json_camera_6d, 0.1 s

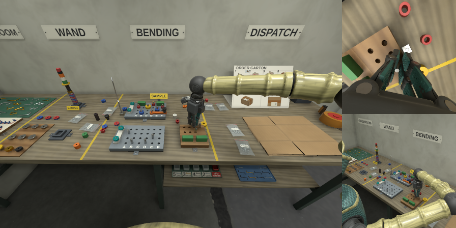R 128 48 747, -1 79 61, 72 -42 56, 10. Base. Head 7 37. Camera 1322, 0 -80 -60
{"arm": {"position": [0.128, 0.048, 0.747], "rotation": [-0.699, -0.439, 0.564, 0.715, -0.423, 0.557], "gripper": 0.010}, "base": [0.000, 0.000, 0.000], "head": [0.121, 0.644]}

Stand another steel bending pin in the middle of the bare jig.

{"arm": {"position": [0.128, 0.043, 0.743], "rotation": [-0.699, -0.439, 0.564, 0.715, -0.424, 0.556], "gripper": 0.000}, "base": [0.000, 0.000, 0.000], "head": [0.121, 0.644]}
